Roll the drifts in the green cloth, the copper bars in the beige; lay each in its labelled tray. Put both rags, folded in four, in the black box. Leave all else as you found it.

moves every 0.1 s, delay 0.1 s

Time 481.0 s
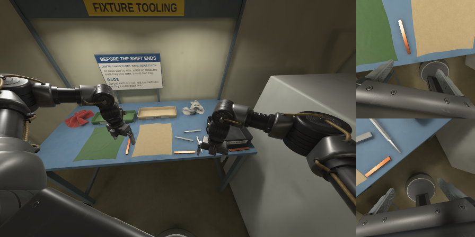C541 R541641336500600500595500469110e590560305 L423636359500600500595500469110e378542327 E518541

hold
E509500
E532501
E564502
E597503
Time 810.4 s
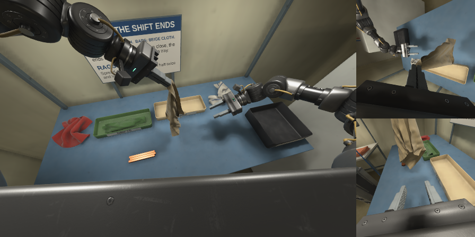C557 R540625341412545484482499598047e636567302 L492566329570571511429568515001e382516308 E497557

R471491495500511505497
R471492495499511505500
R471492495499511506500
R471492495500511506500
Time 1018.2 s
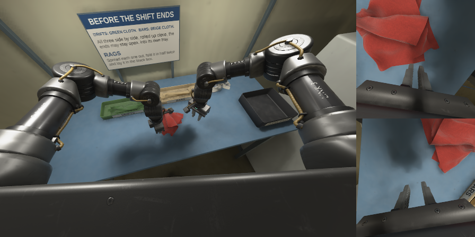C557 R526649348500600500425500566030e578550336 L473660332500600500535500406020e419565328 E497557

L504510502500496500500
L503510502500496500500
L502509501501498500500e505503500
L500508500
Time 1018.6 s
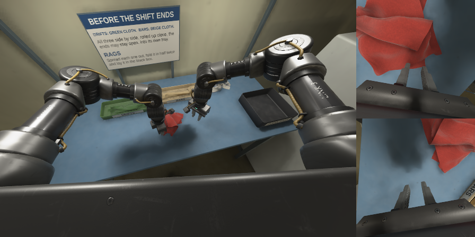C557 R526649348500600500425500566030e578550336 L474664333500600500540500409030e421568328 E497557

L500507500502500501500
L500507500
L500505500
L500505500500500500494
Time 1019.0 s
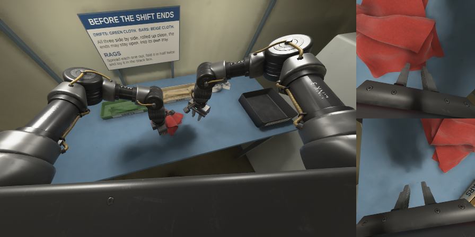C557 R526649348500600500425500566030e578550337 L474666334499600502540503409030e422569328 E497557

hold
L499505501500500500490
L499505502
L498505502500500500496
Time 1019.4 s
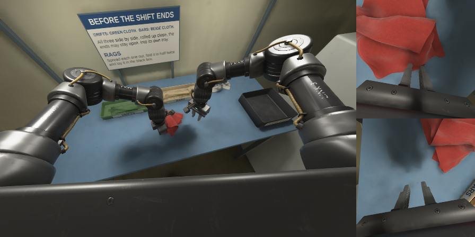C557 R526649348500600500425500566030e578550336 L474666334499600503540503409018e421569328 E497557

L498505502
L498505502500500501495
L498505502
L498505502499500500497
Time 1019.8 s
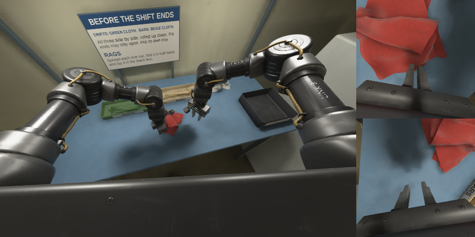C557 R526649348500600500425500566030e578550337 L474666335499600503540503409009e422569328 E497557

hold
L498505502
L498505502
L498505503
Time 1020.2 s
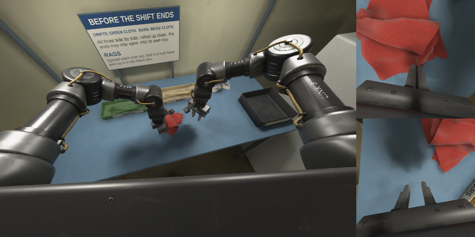C557 R526649348500600500425500566030e578550337 L474666335499600502540503409003e421569328 E497557

L498505502
hold
hold
hold
L497500499500501500500
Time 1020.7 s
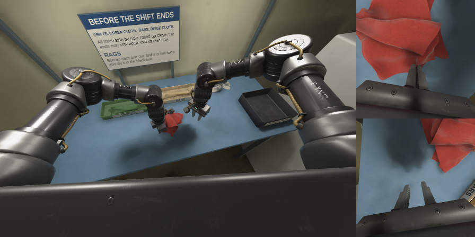C557 R526649348500600500425500566030e578550337 L473666336499600502540503409003e421568328 E497557

L496495498499502500500
L496491498499502500495
L497488498499502500500
L497487497499502500500
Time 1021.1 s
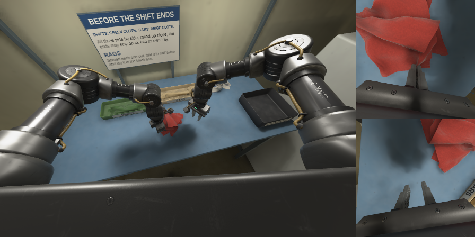C557 R526649348500600500425500566030e578550336 L472663335499600501538502407002e419566327 E497557

R500500499 L498488497499502500500
L499493498499502500500
L499498500
hold
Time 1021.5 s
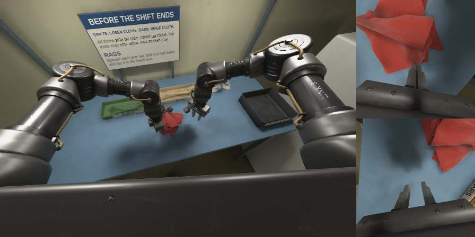C557 R526649348500600500425500566030e578550336 L471659334499600500536500407002e418564328 E497557

hold
hold
R496500495 L491498496
R493500490 L482496492
R490500487 L477495490
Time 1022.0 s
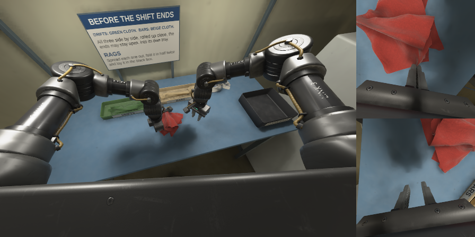C557 R525649347500600500425500566030e577550336 L468659333499600500536501407002e413563327 E497557

R490499487 L476494490
R491499487 L477494490
R491500488 L478496490e478494494
R490501488 L479501492499499500500e480495494
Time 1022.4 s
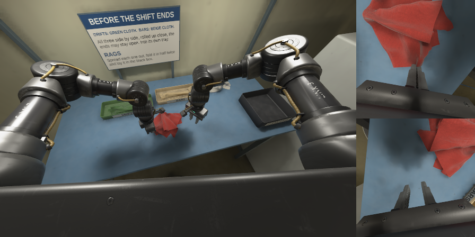C557 R522648341500600500425500566030e575550337 L459656329500600501536501407002e404561325 E497557

R488500488 L480505494499498500500e480500493
R486500488 L479508494500498500500
R486500489 L479509495500498500500
R487501489 L479509495500498500500
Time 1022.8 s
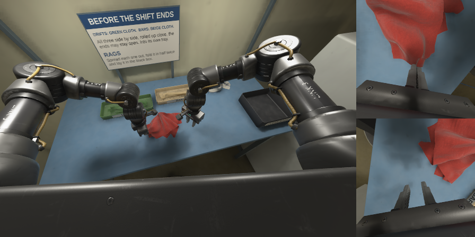C557 R516648336500600500425500566030e570551337 L450658326500600500538500408002e396562321 E497557

R487501489 L480508495500497500500
R491501491 L484508496
R493501494 L489508497500498500500
R495501495 L492508497500497500500
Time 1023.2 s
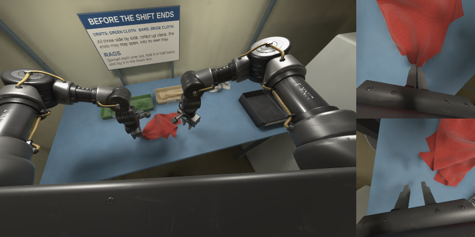C557 R512648332500600500425500566030e565552337 L442661324500600500541500409002e389564318 E497557

R496502496 L492507498
L495505499500499500500
hold
R500500500
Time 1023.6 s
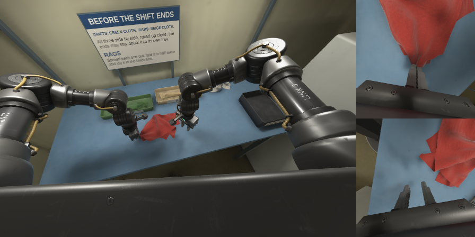C557 R510649331500600500425500566030e564553337 L440664324500600500544500410002e387565316 E497557

hold
R499501500500501500500
R494503499500506500500e493500500
R488505497500511500500
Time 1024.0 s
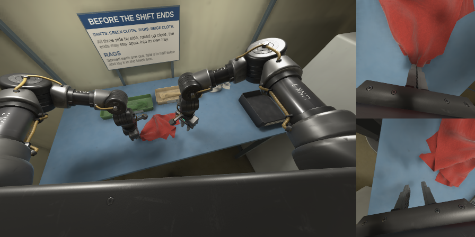C557 R509649331500600500426500567030e563553337 L440664324500600500544500410002e387565316 E497557

R485505497500514500500
R485506497500515500500
R486507498500515500500
R486507498500515500500
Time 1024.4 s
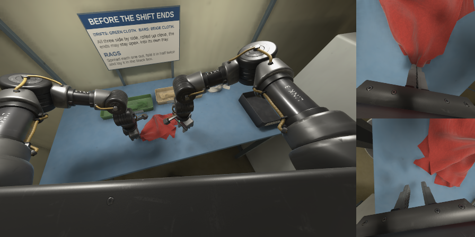C557 R504651330500600500441500581030e557556337 L440664324500600500544500410002e387565316 E497557

R486506497500514500500
R486506497500514500500
R486509498500514500500
R487512498500513500500
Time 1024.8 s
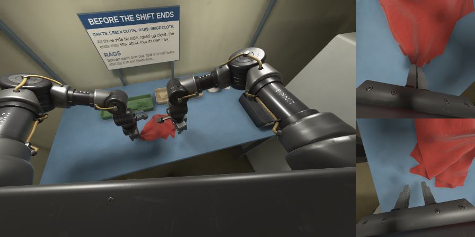C557 R497654329500600500460500591030e551560336 L440664324500600500544500410002e387565316 E497557

R487513497500511500500
R488512498500511500500
R493508498
R498503500
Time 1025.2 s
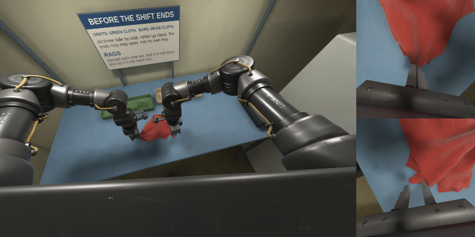C557 R492659328500600499475501597030e547565334 L440664324500600500544500410002e387565316 E497557

hold
hold
hold
hold
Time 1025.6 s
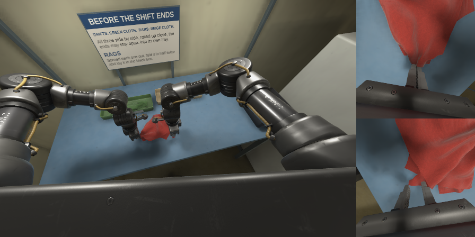C557 R492659328500600499475501597030e546565334 L440664324500600500544500410002e387565316 E497557

R499505500
R498510501499501500500
R497512501
R497511502499500500500
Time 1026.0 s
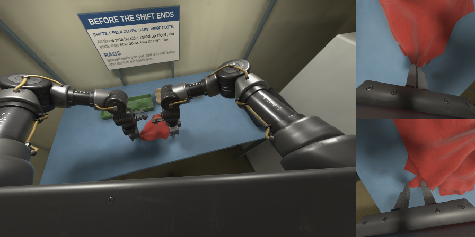C557 R491662329500600498476502597030e546567333 L440664324500600500544500410002e387565316 E497557

R498510501
R499508500
R500507500
R501506500
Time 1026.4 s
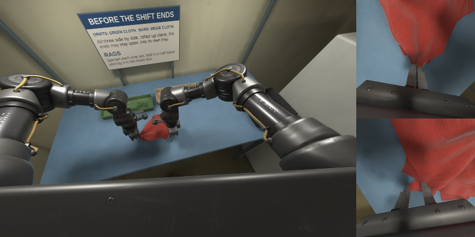C557 R491666329500600498476502597030e545570333 L440664324500600500544500410002e387565316 E497557

hold
R501504500499500500493
hold
hold
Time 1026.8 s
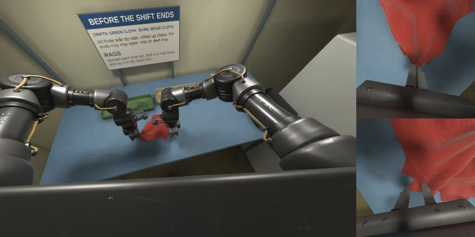C557 R491666329500600498476502597023e545570333 L440664324500600500544500410002e387565317 E497557

R501504499
R501504499499500499496
hold
R501504499499500499494
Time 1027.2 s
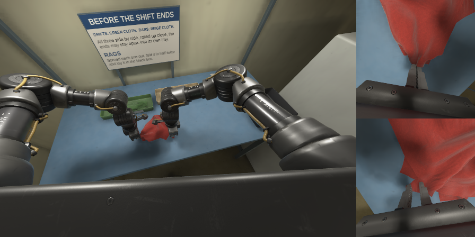C557 R491666329500600498476502597019e545570333 L440664324500600500544500410002e387565317 E497557

hold
R501504499499500500496
hold
R501504498499500500497
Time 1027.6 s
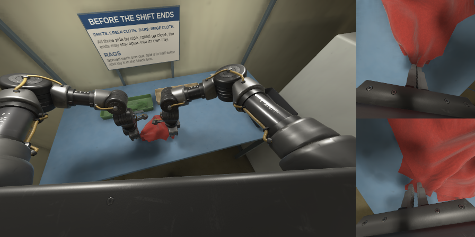C557 R491666329500600498476502597009e545570333 L440664324500600500543500410002e387565317 E497557

hold
R501504499499500499495
hold
hold
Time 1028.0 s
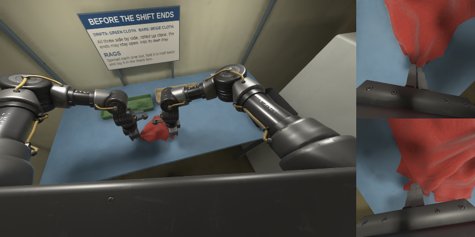C557 R491666329500600498476502597000e545570333 L440664324500600500544500410002e387565317 E497557

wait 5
R501503499500500500500
R502499499
R503493500e502492502
R503489501501500500500e502488503
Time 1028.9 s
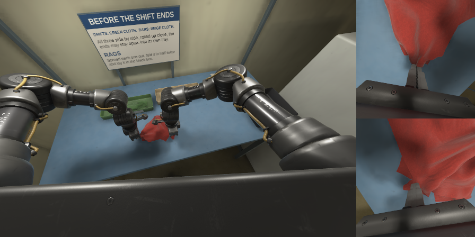C557 R491665329500600498476502597000e545568333 L440664324500600500544500410002e387565316 E497557

R502487500
R503488500
R502488501501500500500
R501493500
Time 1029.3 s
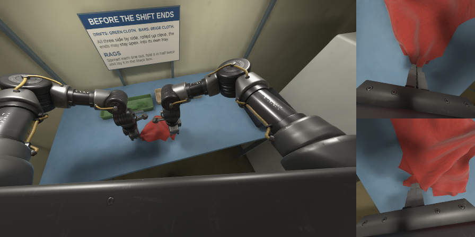C557 R492660329500600499476501597000e547564334 L440664324500600500543500410002e387565317 E497557

hold
hold
hold
R505495500499500502510 L502496500500501500500
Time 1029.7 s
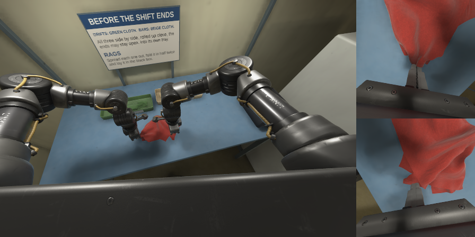C557 R492658329500600500476500597000e547564334 L440664324500600500544500410002e387565316 E497557

R511489500499500504500 L505492501500502500500
R514485500499500505500 L507489501500502500500
R514486500499500505507 L507488501500502500500
R515485501498500507500 L508481503500502500500
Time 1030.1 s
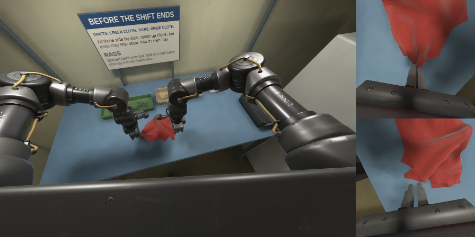C557 R497653329493600499476500597017e557561336 L442659324500600500541500409002e388563318 E497557

R517484502497500510506 L510474504500502500500e509477508
R519483503497500512500 L511470504500503500500e511475508
R521483503497500513507 L512469505e510474507
R521483503496500513500 L512469505500502500500e511469507
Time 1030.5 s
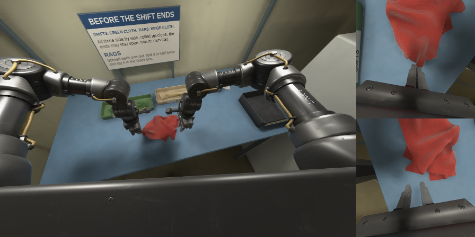C557 R505645330477597495476499597030e578559335 L446647326500600501538501407002e392552321 E497557

R519483502496500512503 L511468504500503500500e510467505
R513487501497500512500 L509464502500503499500e504468501
R508491500497501513503 L507460499500503497500e498469496
R506491500497501513500 L507456499500503496500e494467493
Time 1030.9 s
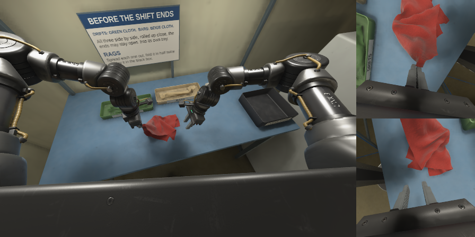C557 R511639331459591490477500597036e598560330 L451631327502600501534500406002e394538321 E497557

R506493499497501512503 L508458498500503497500e496467493
R506492500497501513500 L508457499501503497500e500460491
R506491500497501513503 L509457499501503497500e499458489
R507492500497501513500 L509457498501503496500e496463486
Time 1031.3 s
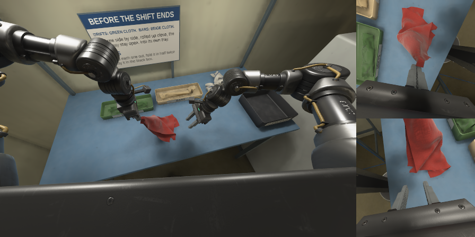C557 R514636331443581487478500598042e611564324 L454613327507600502530500405002e393522317 E497557

R506492499497501513500 L508457498501503496500e494471486
R503493499498502511500 L504458496500502497500e492474485
R500495499498502510500 L501459494500502497500e490475483
R499496498498502510500 L500460493501501496500e488477481
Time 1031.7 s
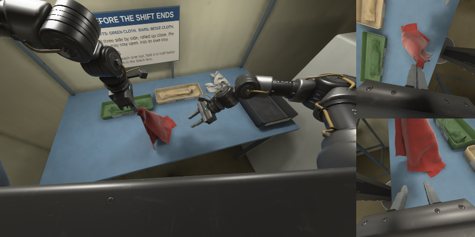C557 R515633331430570486480500598042e619568317 L456595325512599503527500404002e390510311 E497557

R500497498498502509500 L500460493501501496500e488478480
R501496498498502509500 L500460492501501497500
R501496499499502509500 L501460492501502497500
R501496499499501510500 L501460492500502497500
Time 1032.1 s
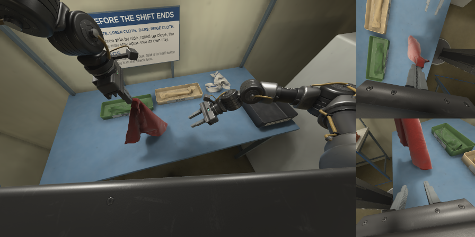C557 R515631330421560487483500599042e624572312 L456577322517598505525501403002e385501302 E497557

R500496499498501509500 L501462493500501497500
R500497499498501507500 L500470495501500497500
R500498500499501506500 L500479496501500497500
R500498500499500505500 L500483497500500497500
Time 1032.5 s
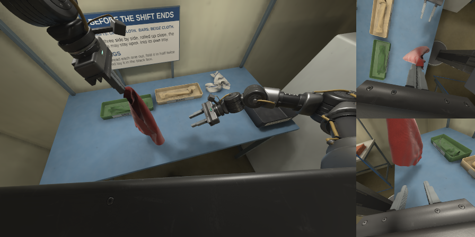C557 R515630330415550486484500599042e627575308 L456564319521598506524501403002e382496295 E497557

R500498500499500504500 L501485498e498492490
R500499500500500503500 L501490499500500499500e500493493
hold
hold
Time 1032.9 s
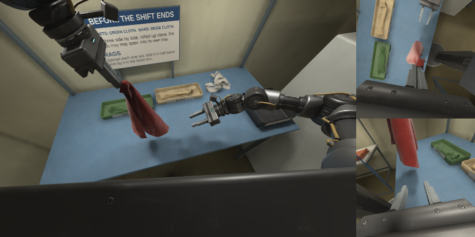C557 R515629330413546486484500599042e628576307 L457559319523597506525500403002e381494293 E497557

hold
hold
hold
hold
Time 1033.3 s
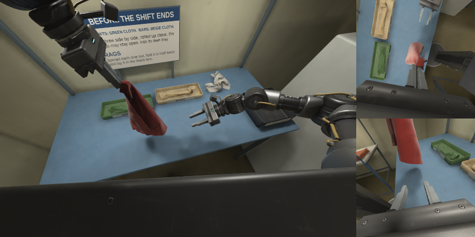C557 R516629330413547486484500599042e628576307 L457559319523597506525500403002e381494292 E497557

hold
L500500500500501500500
hold
hold
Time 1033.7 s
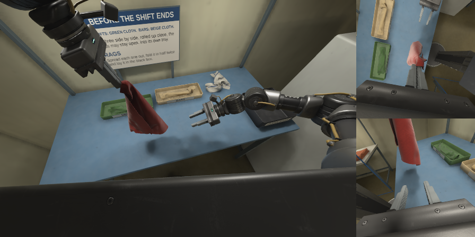C557 R515629330413547486484500599042e628576307 L457559319523597506524500403002e381494293 E497557

L500501499
hold
hold
L500500500
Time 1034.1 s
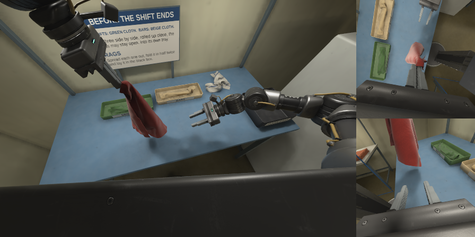C557 R515629330413547486484500599042e628576307 L457559319523597506524500403002e381494293 E497557

hold
hold
hold
hold
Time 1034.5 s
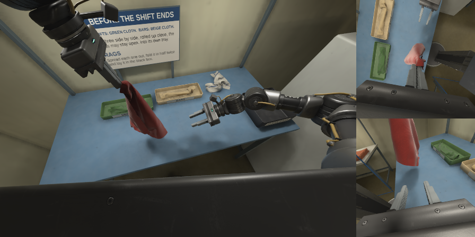C557 R515629330413547486484500599042e628576307 L457559319523597506524500403002e381494293 E497557

hold
hold
hold
hold
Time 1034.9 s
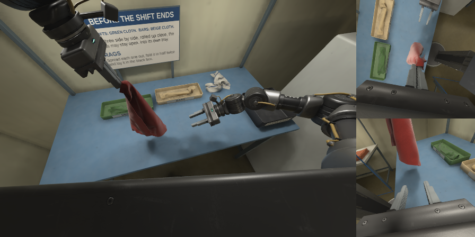C557 R515629330413547486484500599042e628576307 L457559319523597506524500403002e381494293 E497557

hold
hold
hold
hold
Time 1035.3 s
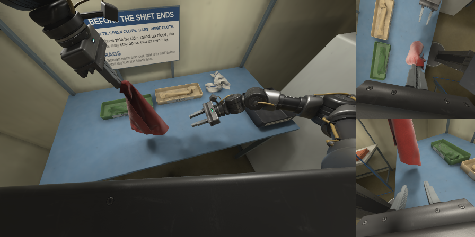C557 R515629330413547486484500599042e628576307 L457559319523597506524500403002e381494293 E497557

hold
hold
hold
hold
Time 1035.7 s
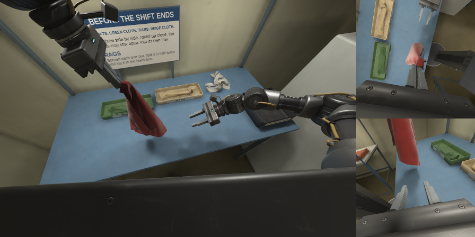C557 R515629330413547486484500599042e628576307 L457559319523597506524500403002e381494293 E497557

hold
hold
hold
hold
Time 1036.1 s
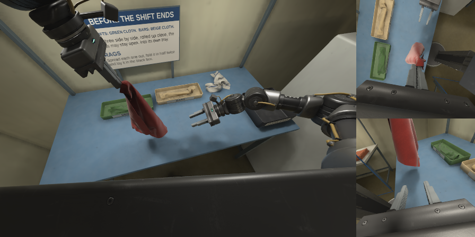C557 R515629330413547486484500599042e628576307 L457559319523597506524500403002e381494293 E497557

hold
hold
hold
hold
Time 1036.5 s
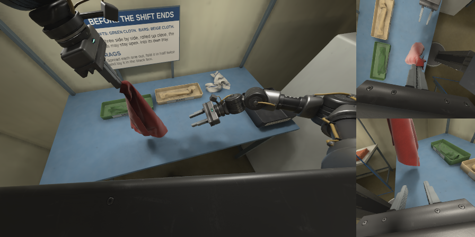C557 R515629330413547486484500599042e628576307 L457559319523597506524500403002e381494293 E497557

hold
hold
hold
hold
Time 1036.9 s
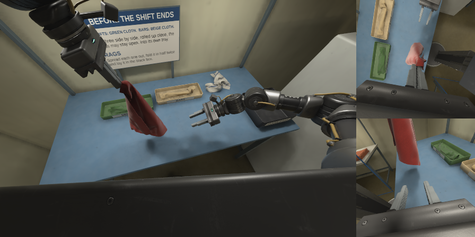C557 R515629330413547486484500599042e628576307 L457559319523597506524500403002e381494293 E497557

hold
hold
hold
hold
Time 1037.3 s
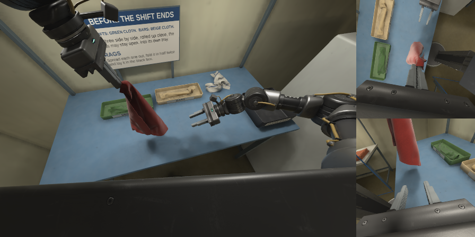C557 R515629330413547486484500599042e628576307 L457559319523597506524500403002e381494293 E497557

hold
hold
hold
hold
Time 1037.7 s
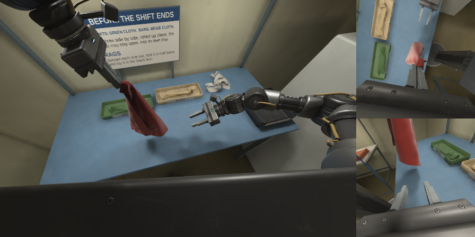C557 R515629330413547486484500599042e628576307 L457559319523597506524500403002e381494293 E497557

hold
hold
hold
hold
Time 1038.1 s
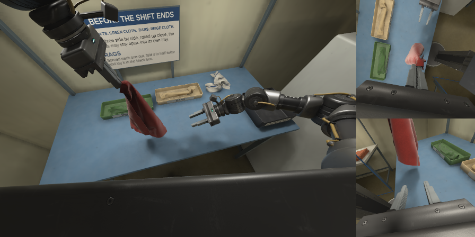C557 R515629330413547486484500599042e628576307 L457559319523597506524500403002e381494293 E497557

hold
hold
hold
hold
hold
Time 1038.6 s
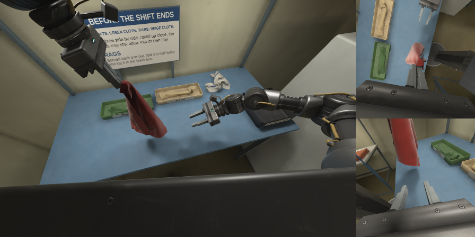C557 R515629330413547486484500599042e628576307 L457559319523597506524500403002e381494293 E497557

hold
hold
hold
hold
